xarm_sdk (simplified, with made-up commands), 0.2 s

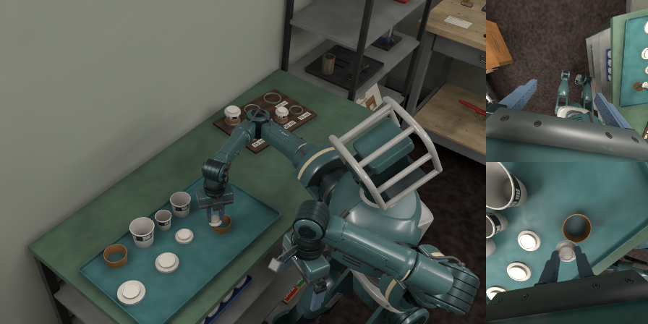R 351 -353 94, 0 0 -100, -98 18 0, 29. L 377 176 428, 0 0 -100, 0 -100 0, 110. Base. Camera 820 736 1422, -34 -66 -67, -90 44 2
right.set_servo_cartesian([350.6, -353.3, 94.5, -179.8, 0.2, -100.3])
right.set_gripper_position(226)
left.set_servo_cartesian([377.5, 175.7, 428.2, 180.0, 0.0, 0.0])
left.set_gripper_position(850)
base.move(0.0, 0.0, 0.0)

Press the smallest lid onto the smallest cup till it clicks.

right.set_servo_cartesian([316.0, -394.5, 98.5, -180.0, 0.1, -100.3])
right.set_gripper_position(209)
left.set_servo_cartesian([377.5, 175.8, 428.2, 180.0, -0.1, 0.0])
base.move(-0.3, 0.0, 0.0)
